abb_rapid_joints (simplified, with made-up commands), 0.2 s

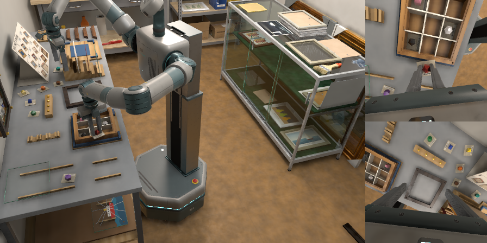R joints -22 134 23 119 124 -67 39, 481 -362 254, 0 0 -100, 0 -100 0, 128. L joints 104 30 -109 116 96 -74 -7, 523 105 91, 0 0 -100, -100 1 0, 25. Torso joints 722. Base. Camera 976 1361 1190, -49 -61 -63, -79 61 2
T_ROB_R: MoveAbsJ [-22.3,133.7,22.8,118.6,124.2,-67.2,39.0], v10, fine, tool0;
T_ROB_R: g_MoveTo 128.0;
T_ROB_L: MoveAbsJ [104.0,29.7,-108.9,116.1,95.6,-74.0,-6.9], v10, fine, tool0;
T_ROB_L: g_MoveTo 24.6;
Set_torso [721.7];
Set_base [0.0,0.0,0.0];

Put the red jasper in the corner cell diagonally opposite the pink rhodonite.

T_ROB_L: MoveAbsJ [104.6,27.9,-108.9,120.2,95.3,-72.9,26.3], v150, fine, tool0;
T_ROB_L: g_MoveTo 0.0;
Set_base [0.0,0.1,0.0];
